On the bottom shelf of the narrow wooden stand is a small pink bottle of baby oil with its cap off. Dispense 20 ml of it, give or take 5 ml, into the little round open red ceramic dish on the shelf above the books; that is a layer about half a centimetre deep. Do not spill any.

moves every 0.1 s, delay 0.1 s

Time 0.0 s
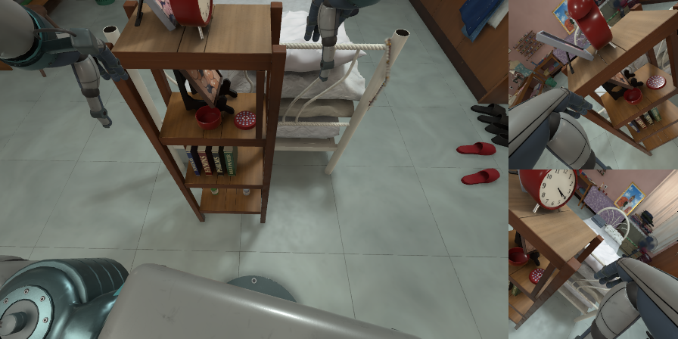C559 R530563350500600500492500600093t515490622i521603619m504605623r487605619l472601598e583514253 L438572330500600500508500400093t515510622i521397619m504395623r487394619l472398598e380570262

hold
R500501500 L500501500
R500503500e500503500 L500503500e500503500
R500507500e500507500 L500507500e500507500
R500510500e500511500 L500510500e500511501
R500513500e500513500 L500513500e500513501
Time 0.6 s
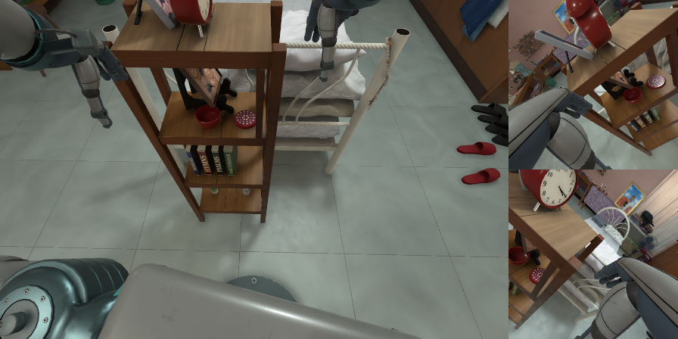C559 R530564350500600500492500600093t515490622i521603619m504605623r487605619l472601598e583514253 L438572330500600500508500400093t515510622i521397619m504395623r487394619l472398598e380571262

R500516500e500516500 L500516500e500516500
R500518500e500519500 L500518500e500518500
R500522500e500521500 L500522500e500521499
R500524500e500521501 L500525500e500522498
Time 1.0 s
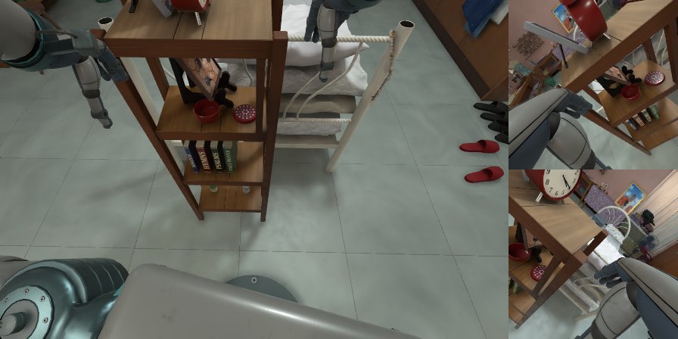C559 R530564350500600500492500600093t515490622i521603619m504605623r487605619l472601598e583515253 L438572330500600500508500400093t515510622i521397619m504395623r487394619l472398598e380571261

R500524500e501521501 L500524500e500521497
R500523500e500521501 L500522500e500520498
R500521500e500520500 L500521500e500521499
R500519500e500520500 L500519500e500520501
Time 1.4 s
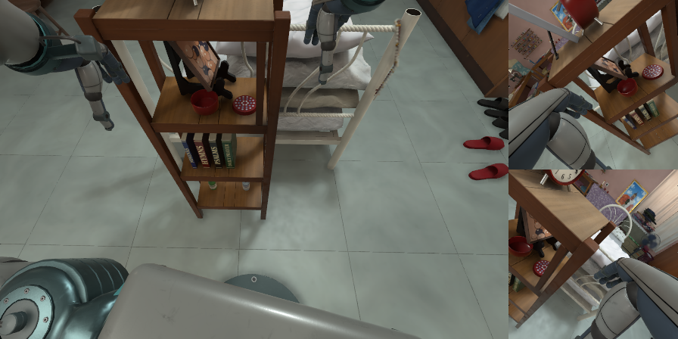C559 R530565350500600500492500600093t515490622i521603619m504605623r487605619l472601598e583515254 L438574330500600500508500400093t515510622i521397619m504395623r487394619l472398598e380571260

R500520500e500520500 L500520500e500520500
R500519500e500520500 L500520500e500520500
R500520500e500520500 L500520500e500521500
R500519500e500520500 L500519500e500520501
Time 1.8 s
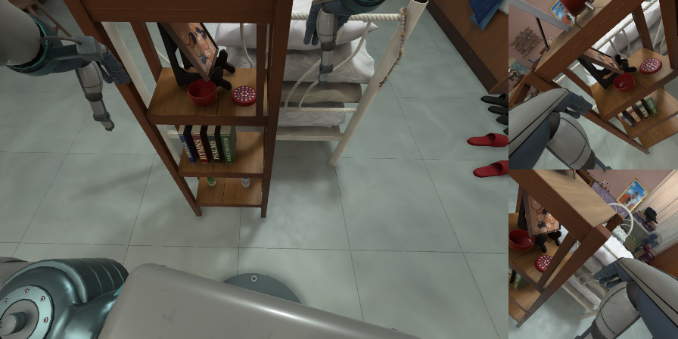C559 R530565350500600500492500600093t515490622i521603619m504605623r487605619l472601598e583515254 L438574330500600500508500400093t515510622i521397619m504395623r487394619l472398598e380571260

R500520500e500520500 L500520500e500520500
R500520500e500520500 L500520500e500520500
R500519500e500520500 L500519500e500520500
R500521500e500520500 L500520500e500520500
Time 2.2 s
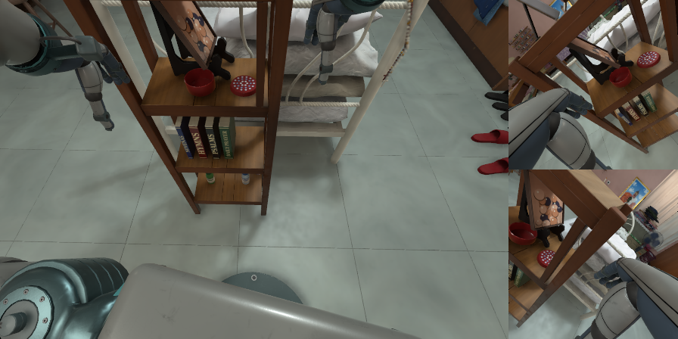C559 R530565350500600500492500600093t515490622i521603619m504605623r487605619l472601598e583515254 L438574330500600500508500400093t515510622i521397619m504395623r487394619l472398598e380571260

R500521500e500520500 L500521500e500520500
R500520500e500520500 L500520500e500520500
R500519500e500520500 L500519500e500520500
R500519500e500520500 L500519500e500520501
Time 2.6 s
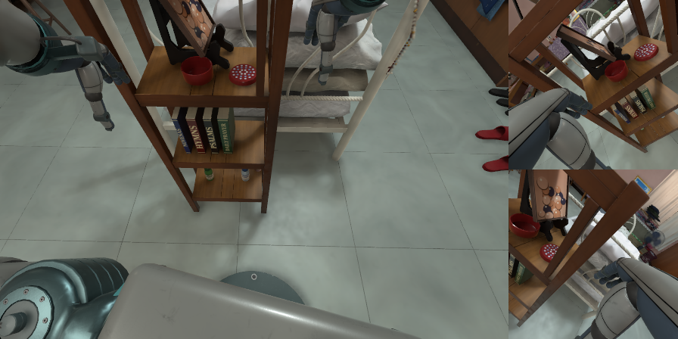C559 R530565350500600500492500600093t515490622i521603619m504605623r487605619l472601598e583515254 L438574330500600500508500400093t515510622i521397619m504395623r487394619l472398598e380571260

R500519500e500520500 L500519500e500520500
R500519500e499520500 L500520500e500520500
R500521500e500520500 L500521500e500521500
R500521500e500520500 L500520500e500520500
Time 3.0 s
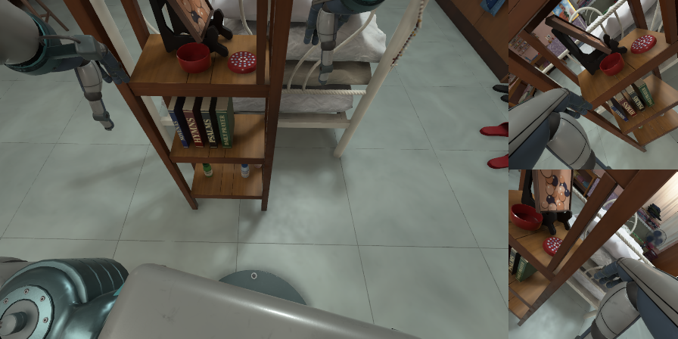C559 R530565350500600500492500600093t515490622i521603619m504605623r487605619l472601598e583515254 L438573330500600500508500400093t515510622i521397619m504395623r487394619l472398598e380571260

R500520500e500520500 L500520500e500520500
R500519500e500520500 L500519500e500520500
R500520500e500520500 L500520500e500520500
R500520500e500520500 L500520500e500520500
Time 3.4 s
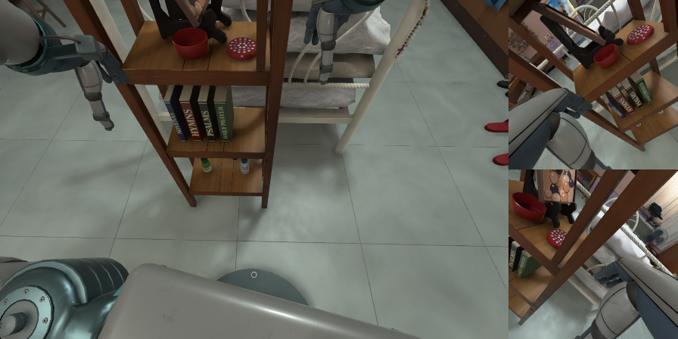C559 R530565350500600500492500600093t515490622i521603619m504605623r487605619l472601598e583515254 L438573330500600500508500400093t515510622i521397619m504395623r487394619l472398598e380571260

R500520500e500520500 L500520500e500520500
R500521500e500520500 L500521500e500520500
R500520500e500520500 L500520500e500520500
R500519500e500520500 L500519500e500520500
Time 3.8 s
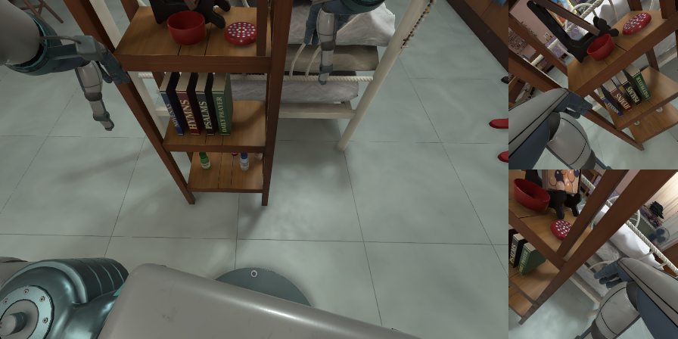C559 R530565350500600500492500600093t515490622i521603619m504605623r487605619l472601598e583515254 L438574330500600500508500400093t515510622i521397619m504395623r487394619l472398598e380571260

R500520500e500520500 L500521500e500520500
R500520500e500520500 L500520500e500520500
R500520500e500520500 L500520500e500520500
R500520500e500520500 L500520500e500520500
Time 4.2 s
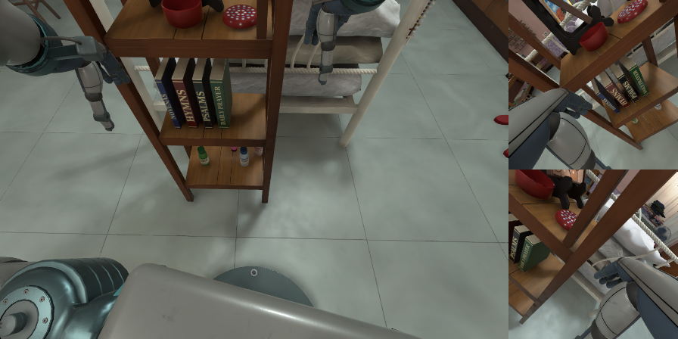C559 R530565350500600500492500600093t515490622i521603619m504605623r487605619l472601598e583515254 L438574330500600500508500400093t515510622i521397619m504395623r487394619l472398598e380571260

R500519500e500520500 L500519500e500520501
R500520500e500520500 L500519500e500520500
R500520500e500520500 L500520500e500520500
R500519500e500520500 L500520500e500520500
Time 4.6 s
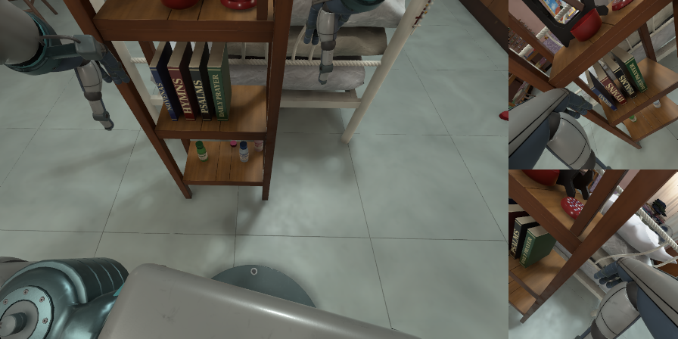C559 R530565350500600500492500600093t515490622i521603619m504605623r487605619l472601598e583515254 L438573330500600500508500400093t515510622i521397619m504395623r487394619l472398598e380571260

R500517500e499520500 L500518500e500520502
R500515500e499520499 L500515500e501519504
R500512500e499515499 L500511500e501515503
R500508500e500509500 L500508500e500509501
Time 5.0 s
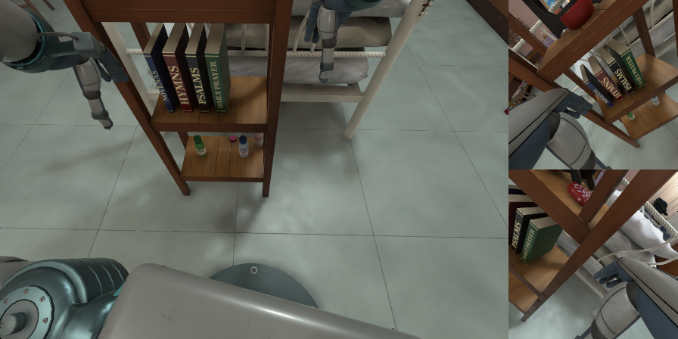C559 R530563350500600500492500600093t515490622i521603619m504605623r487605619l472601598e583514253 L438572330500600500508500400093t515510622i521397619m504395623r487394619l472398598e380570262

R500505500e500504500 L500505500e500504500
hold
hold
hold
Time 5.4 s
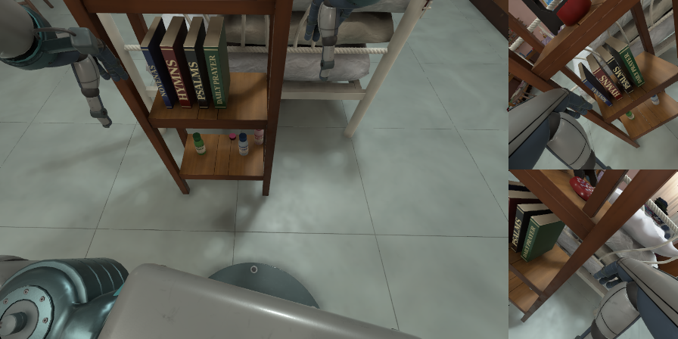C559 R530563350500600500492500600093t515490622i521603619m504605623r487605619l472601598e583513253 L438572330500600500508500400093t515510622i521397619m504395623r487394619l472398598e380570262

R500502500 L500502500
R500507500e500507500 L500507500e500507500
R500515500e500516500 L500515500e500516500
R500521500e500521500 L500521500e500521500
R500521500e500521500 L500521500e500521500
